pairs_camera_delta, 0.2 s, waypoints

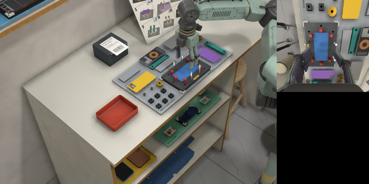R 200 -140 1669, 5 68 73, -71 -49 50, 71. Base. Camera 2080, -5 -68 -73

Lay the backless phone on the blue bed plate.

position x=-34 y=-21 z=+16 rotation rx=+0.0 ry=+0.2 rz=-0.1 grip=-1 | base forward=+0 left=+0 turn_left=+0.0
